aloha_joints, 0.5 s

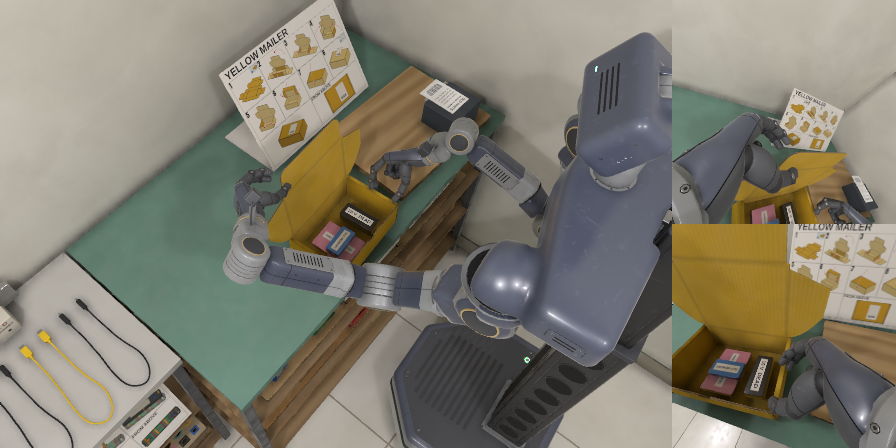R joints 26 1 -31 112 22 -72 25, 449 -68 880, 0 58 -82, 99 -9 -7, 50, tips 15 14 124, 24 79 125, 6 79 125, -10 40 66, -22 39 59. L joints 1 46 33 83 46 -103 19, 575 174 1080, -4 -93 -37, -100 1 10, 36, tips 15 -21 124, 23 -72 125, 6 -72 125, -10 -40 66, -22 -40 59. Torso joints 591. Base. Camera 58 666 2039, 31 -43 -85, -81 -59 0
[0.019, 0.794, 0.581, 1.451, 0.806, -1.798, 0.332, 0.37, 0.015, -0.021, 0.124, 0.023, -0.072, 0.125, 0.006, -0.072, 0.125, -0.010, -0.040, 0.066, -0.022, -0.040, 0.059, 0.457, 0.025, -0.547, 1.960, 0.385, -1.261, 0.437, 0.52, 0.015, 0.014, 0.124, 0.024, 0.079, 0.125, 0.006, 0.079, 0.125, -0.010, 0.040, 0.066, -0.022, 0.039, 0.059, 0.591, 0.000, 0.000, 0.000]

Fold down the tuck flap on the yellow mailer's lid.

[-0.091, 0.712, 0.572, 1.508, 0.801, -1.695, 0.358, 0.37, 0.015, -0.022, 0.124, 0.023, -0.071, 0.125, 0.006, -0.072, 0.125, -0.010, -0.040, 0.066, -0.022, -0.040, 0.059, 0.460, 0.000, -0.540, 1.924, 0.385, -1.211, 0.404, 0.53, 0.015, 0.014, 0.124, 0.024, 0.079, 0.125, 0.006, 0.080, 0.125, -0.010, 0.040, 0.066, -0.022, 0.039, 0.059, 0.590, 0.000, 0.000, 0.000]
